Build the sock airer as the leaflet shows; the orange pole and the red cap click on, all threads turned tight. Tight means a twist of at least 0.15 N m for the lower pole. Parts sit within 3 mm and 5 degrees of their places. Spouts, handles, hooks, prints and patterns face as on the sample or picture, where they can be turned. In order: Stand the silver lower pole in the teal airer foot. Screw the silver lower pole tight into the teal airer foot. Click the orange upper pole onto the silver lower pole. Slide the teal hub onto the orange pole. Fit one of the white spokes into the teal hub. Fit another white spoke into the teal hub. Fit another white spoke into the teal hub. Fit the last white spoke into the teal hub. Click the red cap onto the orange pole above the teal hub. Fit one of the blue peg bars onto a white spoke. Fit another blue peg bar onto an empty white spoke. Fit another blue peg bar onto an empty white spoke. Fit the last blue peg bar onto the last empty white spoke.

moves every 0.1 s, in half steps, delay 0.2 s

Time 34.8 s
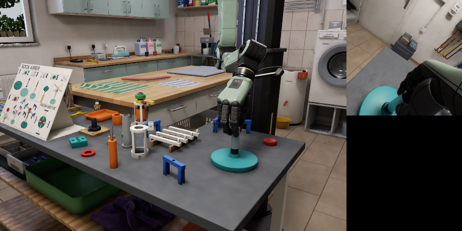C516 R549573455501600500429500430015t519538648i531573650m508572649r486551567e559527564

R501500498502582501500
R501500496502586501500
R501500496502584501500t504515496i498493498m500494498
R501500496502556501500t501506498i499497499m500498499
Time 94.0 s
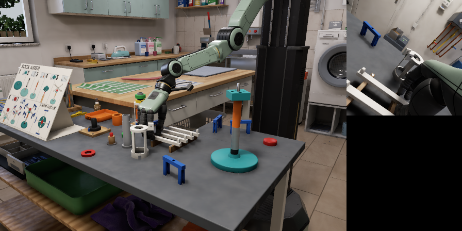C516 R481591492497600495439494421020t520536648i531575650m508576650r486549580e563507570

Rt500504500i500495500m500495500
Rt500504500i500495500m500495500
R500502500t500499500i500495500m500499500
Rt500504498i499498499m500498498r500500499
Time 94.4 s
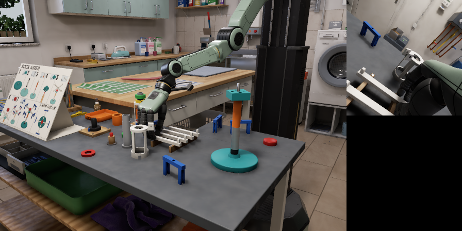C516 R481591492497600495440494421011t520540649i531571650m508570650r486549580e563507570

Rt501515495i498495497m499494496r500500497
Rt503524492i498492496m499489495r500500496
Rt503525491i498490496m499489495
Rt503523492i498489496r500500497
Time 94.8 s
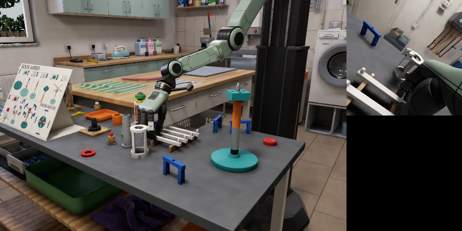C516 R481591492497600495440494421008t519541648i530569650m508568649r486549579e563507570

Rr500500497
Rr500500497
Rr500501497
hold
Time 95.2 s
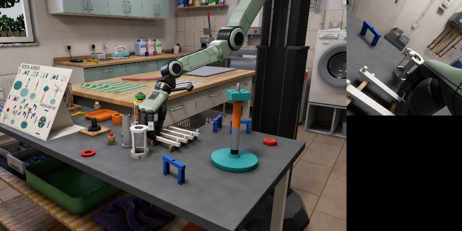C516 R481591492497600495440494421006t520543648i530569649m508568649r486549574e563507570

R500492500r500501497
R500478500
R500462500500502500500t502522492r500501497
R500446500500504500500
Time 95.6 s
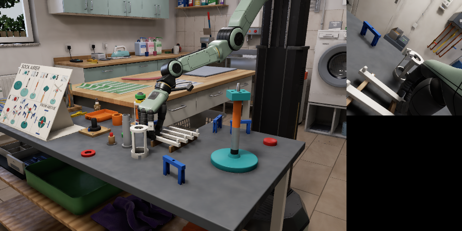C516 R481590492497600495440494421006t520543648i530569649m508568649r486550571e563507570

R505430498500508500500
R512414492500514500500
R523406485500520500500
R534404477501522498500
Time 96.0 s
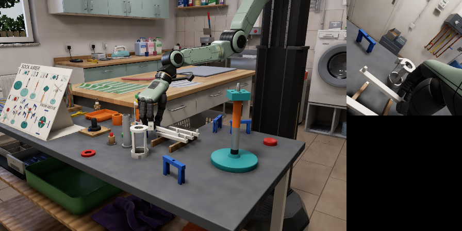C516 R482579492496600495437494423006t520543648i530569649m508568649r486551568e567510572

R548412469501520498500
R558420460500520500500
R567430452501522498500
R575440449501522498500
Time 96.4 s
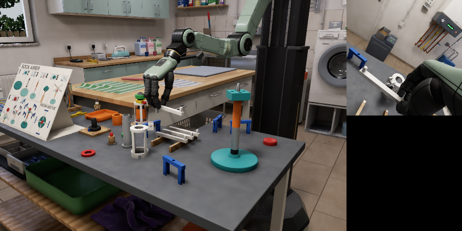C516 R489558487495600495426493433006t520543648i530569649m508568649r486551568e574513571

R580448447501520498500
R583452444501520498500
R583454444500520500500
R583456444498520499500
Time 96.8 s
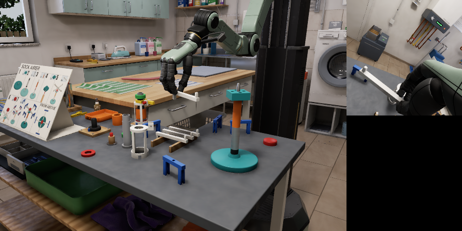C516 R505544477495600496416494447006t520543648i530569649m508568649r486551568e581513565

R583456444499520497500
R580456445501520498500
R581458443501520498500
R583462444500522500500
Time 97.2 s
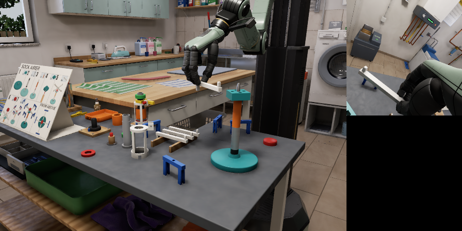C516 R523534464495600495408493461006t520543648i530569649m508568649r486551568e588510555

R582472445500520500500
R579490448501518498500
R560508460501514498500
R529522481500508500500
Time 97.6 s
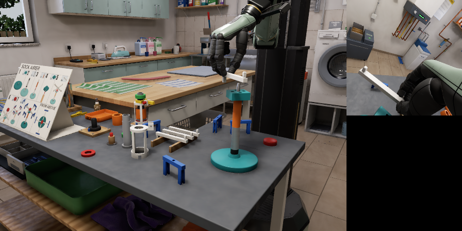C516 R541526452494600496403493476006t520543648i530569649m508568649r486551568e595503543

R508524495500504500500
Rt501522491i499489496r500501499
hold
hold
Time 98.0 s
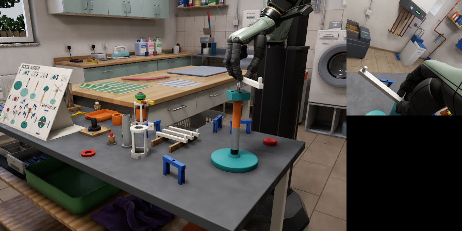C516 R550530446494600497401493484006t520543648i530569649m508568649r486551568e599500538

hold
R500508500498502499500
R499514502497502501500
R499514502
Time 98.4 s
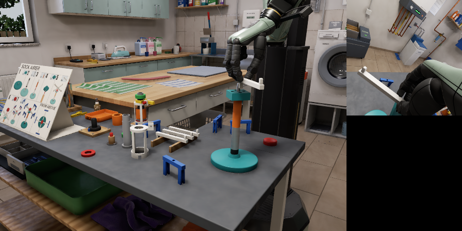C516 R550530446494600497401494484006t519543648i531569649m508568649r486552567e599500538

R500508500
R500506500
R500508500
R500508500
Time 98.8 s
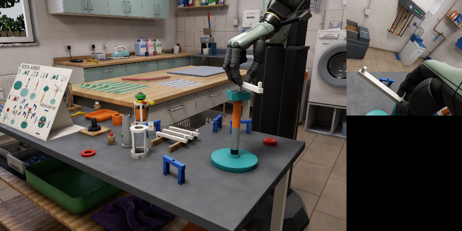C516 R550533446493600496401493485006t519543648i531569649m508568649r486552567e599501539

R500506500
R500504500
hold
hold
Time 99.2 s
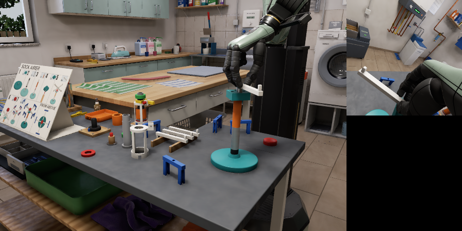C516 R550534446494600496401493485006t519543648i531569649m508568649r486552567e599501539

hold
R500506500
R500512500500502500500
R500516500
R500516500
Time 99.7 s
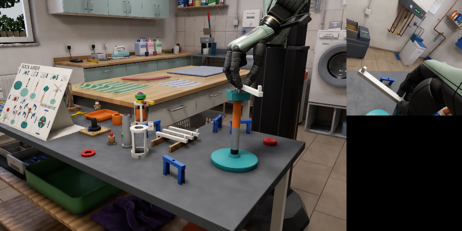C516 R550535446494600496401493485006t519543648i531569649m508568649r486552567e599502539

R500516500
R500514500
R499512502500502500500
hold
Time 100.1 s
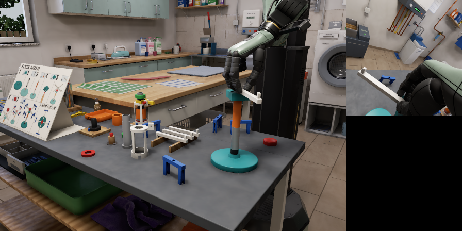C516 R549538446493600496401493486006t519543648i531569649m508568649r486552567e600502540

hold
R500506500
R500500500t501516495i498492497m499492497
Rt500506498i499497499m500497499
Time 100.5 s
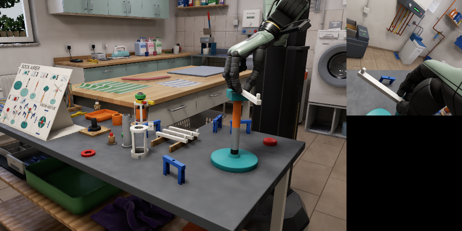C516 R549538446493600495401493487006t519543648i531569649m508568649r486552567e600501539

Rt500499500i500501500m501500500
Rm500501500
Ri500501500
Rt500500499i500501500m500501500
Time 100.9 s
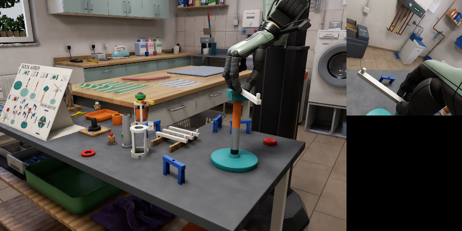C516 R549538446493600496401493487008t519542648i530570650m508569650r486552567e600501539

Rt500497500i500503500m500503500
Rt500496500i500503500m500504500
Rm500504500
Rt500497500
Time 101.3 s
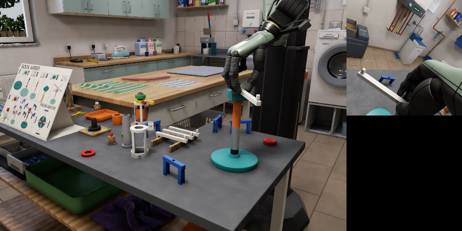C516 R549538446493600496401493487011t519541647i531572650m508571649r486552567e600501539

R500500500
Rm500499500
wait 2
R500488500
R500472500
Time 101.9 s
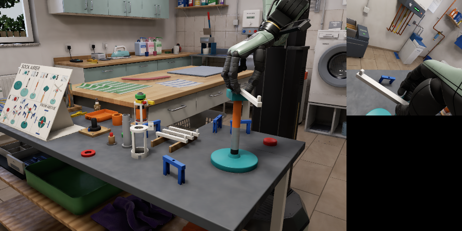C516 R549538446493600496401493487017t519537647i531574650m508573649r486552567e600501539

R496456500500498500500t500500501m500502500r500498504
R486450503500494500500i500501500r500497507
R453464510500488500500r500498509
R421490517502484501500i500501500r500499507
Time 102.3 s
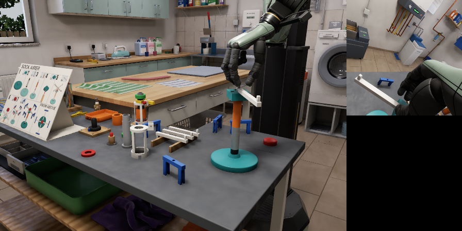C516 R549531446493600495401493485018t519537648i531574650m508574649r486550569e599501538

R406514523502482501500r500500505
R404528522500480500500
R405536524500480500500m500501500r500500502
R410540528500480500500
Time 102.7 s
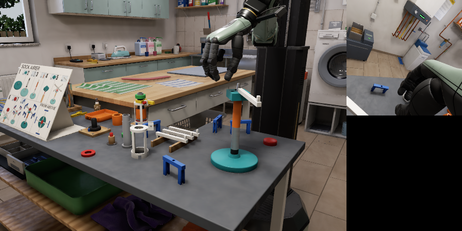C516 R532530450494600496404493473019t519537648i531575650m508575649r486549578e592501541

R416544537500480500500
R421544545499482502500
R426544556499482502500
R433544565500480500500
